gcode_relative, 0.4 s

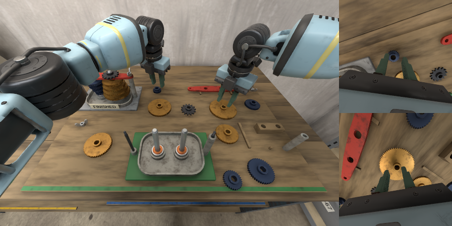R 576 -211 60, -1 0 -100, -70 -71 0, 32. L 694 51 58, 10 -6 -99, -51 -86 0, 35. Base. Head 0 49. Camera 220 0 396, 66 0 -75, 0 -100 0

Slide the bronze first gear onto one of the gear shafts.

T1 G91 G1 X-1.2 Y-2.8 Z-5.5
T2 G91 G1 X-1.0 Y4.1 Z-5.3
